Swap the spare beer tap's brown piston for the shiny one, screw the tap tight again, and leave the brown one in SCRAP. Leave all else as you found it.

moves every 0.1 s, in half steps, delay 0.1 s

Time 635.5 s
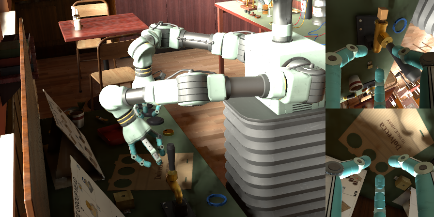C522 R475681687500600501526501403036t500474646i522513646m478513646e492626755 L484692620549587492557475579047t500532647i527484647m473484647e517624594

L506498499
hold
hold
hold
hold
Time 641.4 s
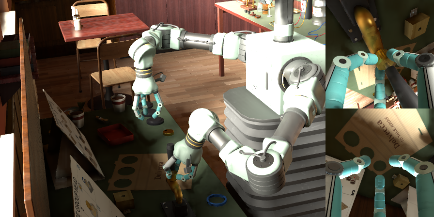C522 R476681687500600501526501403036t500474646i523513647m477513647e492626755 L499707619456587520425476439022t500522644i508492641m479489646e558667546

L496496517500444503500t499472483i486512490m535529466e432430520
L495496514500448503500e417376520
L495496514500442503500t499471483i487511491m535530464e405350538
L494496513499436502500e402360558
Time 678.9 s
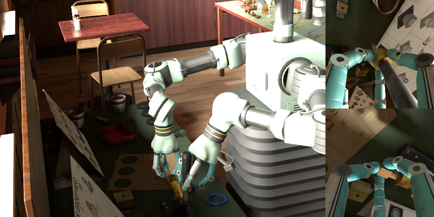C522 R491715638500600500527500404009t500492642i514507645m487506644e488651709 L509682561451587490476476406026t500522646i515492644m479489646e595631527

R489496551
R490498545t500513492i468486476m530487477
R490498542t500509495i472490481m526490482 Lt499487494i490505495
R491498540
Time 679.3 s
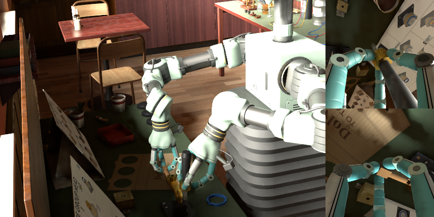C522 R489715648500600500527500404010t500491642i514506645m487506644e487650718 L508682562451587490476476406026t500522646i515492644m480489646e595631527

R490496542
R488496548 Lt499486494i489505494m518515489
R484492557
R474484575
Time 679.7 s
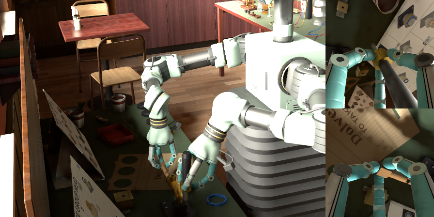C522 R487715655500600500527500404010t500491642i514506645m487506644e487650726 L509682562451587490476476406026t500522646i515492644m480489646e595631527

R459470596 Lt499486494m517514490
R448460615t500509495i471490480m527490481 Lt499487494
R441452625500498500500t500510494i469489478m529489479 Lt499487494i490505495
R438452625t500513492i466487474m532487475 Lt499487494m518514490
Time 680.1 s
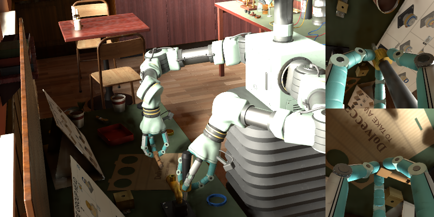C522 R478709674500600500527500404010t500491642i514506645m487506644e489645744 L508682562451587490476476406026t500522646i515492644m479489646e595631527

R438458625t500515490i463485469m535486471 Lt499486494i489505494m518515489
R437470627t500517489i462485467m536485468
R436482629t500516490
R435494630500498500500 Lt499486494m517514490
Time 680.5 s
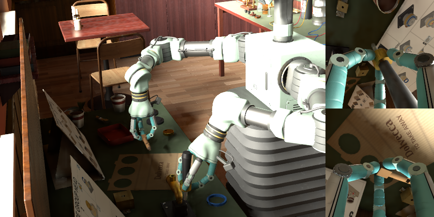C522 R468704693500600500528500404009t500492642i514506645m487506644e492640757 L509682562451587490476476406026t500522646i515492644m479489646e595631527

R435504630m537485468 Lt499486494
R433508632 Lt499486494i490505495
R435510630 Lt499487494
R435510630t500515491i461485466 Lt499487494
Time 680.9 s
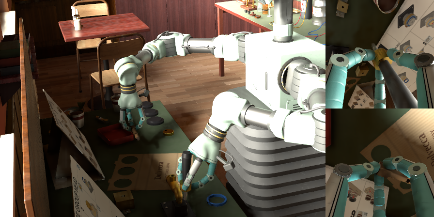C522 R455705719500600500529500404009t500492642i514506645m487506644e501638773 L508682562451587490476476406026t500522646i515492644m479489646e595631527

R436510629500498500500 Lt499487494
R436510629 Lt499486494m518515489
R436510629t500514492m537485467 Lt499486494
R436510629 Lt499486494m518515490
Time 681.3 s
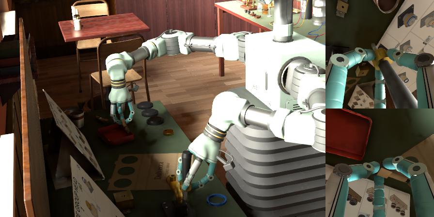C522 R443707742501600499529499404009t500492642i514506645m487506644e504639778 L508682562451587490476476406026t500522646i515492644m480489646e595631527

R436510629502498501500 Lt499486494m517514490
R444508617 Lt499487494
R455506591
R473502559t500513492i460485465m538485466
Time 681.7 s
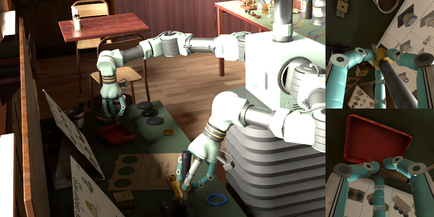C522 R434710761501600500530499405009t500492642i514506645m487506644e503639776 L508682562451587490476475406026t500522646i515492644m479489646e595631527

R488498528 Lt499486494m518515489
hold
Lt499486494m517515490
Lt499486494m516514490
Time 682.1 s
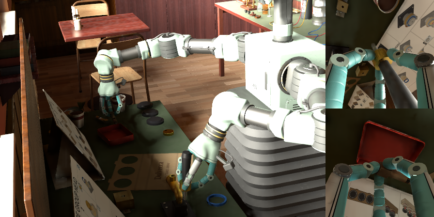C522 R431710767501600500530500405009t500492642i514506645m487506644e501640773 L508682562451587490476475406026t500522646i515492644m479489646e595631527

Rt500512493i460485464m539486465 Lt499487494
hold
Lt499487494m517515490
R503496495 Lt499486494i489505494m518515489
hold
Rt500511494i459486463m539486464 Lt499486494m517515490
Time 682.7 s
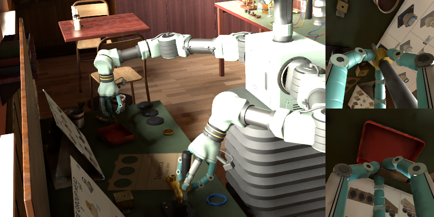C522 R431710766500600500530500405009t500492642i514506645m487506644e501640773 L508682562451587490476475406026t500522646i515492644m479489646e595631527

hold
hold
R503522502i460486464m539486465
R504550505499502502500 Lt499486494m516514491
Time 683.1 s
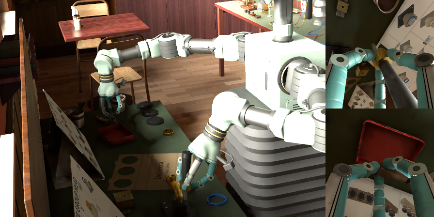C522 R431711766500600500530500405009t500491642i514506645m487506644e501641773 L508682562451587490476475406026t500522646i515492644m479489646e595631527

R504582508 Lt499486494
R504592508499504502500t500510495i459486463m539486464 Lt499486494m517514490
R504584505 Lt499487494
R505566503 Lt499487494
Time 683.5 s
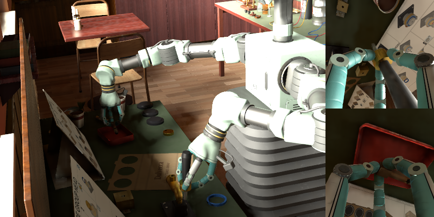C522 R431726768500600500528500404009t500491642i514506645m487506644e500649770 L508682562451587490476475406026t500522646i515492644m479489646e595631527

R503540500i459487464 Lt499487494
R504522501t500510495 Lt499486494m518515490
R504508498m539487464
Rm539487465
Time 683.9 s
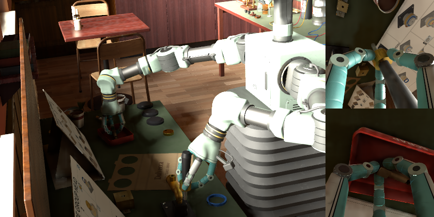C522 R431733768500600500528500404009t500491643i514506645m487506644e499653767 L508682562451587490476475406026t500522646i515492644m479489646e595631527

Rt500509495 Lt499486494m517514490
Lt499487494m516514491
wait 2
Lt499487494i490505495m517514490
Lt499487494
R504496501 Lt499486494i490505494
Rt500508496m540488465 Lt499486494
Ri459488464 Lt499486494
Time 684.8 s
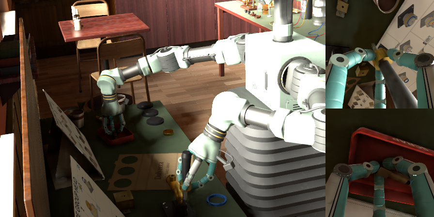C522 R431733768500600500528500404010t500491643i514506645m487506644e499653767 L508682562451587490476475406026t500522646i515492644m479489646e595631527

Lt499486494
Rm539488465 Lt499486494i489505494m519515489
Lt499486494
Rt500504498i476491484m523491485 Lt499486494i489506494
Rt500501500i499500500m501500500 Lt499486493m518515489
Rt500499500i501501500m499501500 Lt499486493
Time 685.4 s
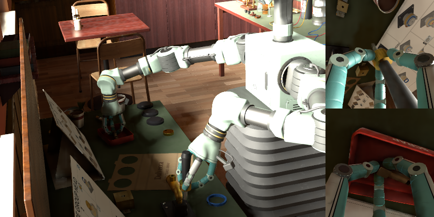C522 R431733768500600500528500404011t500490643i515506645m486506644e499653767 L508682562451587490476475406026t500522646i515492644m479489646e595631527

Rt500498500i502502500m498502500 Lt499486494
Rt500496499i502502499m498502499 Lt499485494i488506494m520516488
Rt500490501i505504500m495504500 Lt499484493i487507493m521516487
Rt500489502i506505501m493505501 Lt499484493
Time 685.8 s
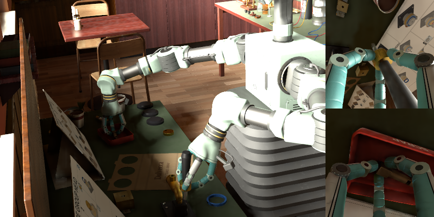C522 R431733768500600500528500404017t500487643i517508645m484508644e499653767 L508682562451587490476475406026t500522646i515492644m479489646e595631527

Rt500490503i504503502m495504502 Lt499486494i488506494m517514490
Ri502502501 Lt499487494i489506494
Rt500497501 Lt499487494i489505494m516514491
Rt500498501 Lt499487494
Rm500501500 Lt499486494i490505494
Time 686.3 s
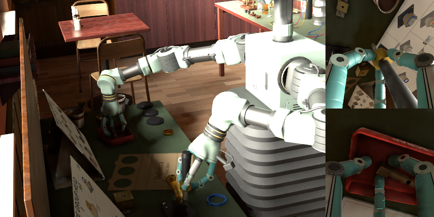C522 R431733768500600500528500404034t500475646i522512646m478512646e499653767 L508682562451587490476476406026t500522646i515492644m479489646e595631527

R504492501 Lt499487494m517514490
R504484501 Lt499487494
R504462501 Lt499487494
R503434500 Lt499486494i489505494m518515489
R503410500500482500500 Lt499486494m519515489
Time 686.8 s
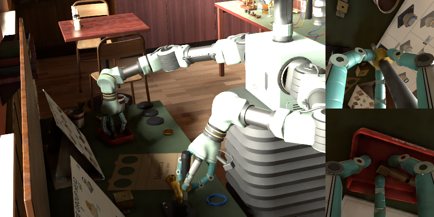C522 R431729768500600500528500404035t500474647i522513646m478513646e500650770 L508682562451587490476476406026t500522646i515492644m479489646e595631527

R504398501500452500500 Lt499486494i489506494
R506396499500420500500 Lt499486494m517514490
R504398501500398500500 Lt499486494
R507404507500388500500 Lt499486494
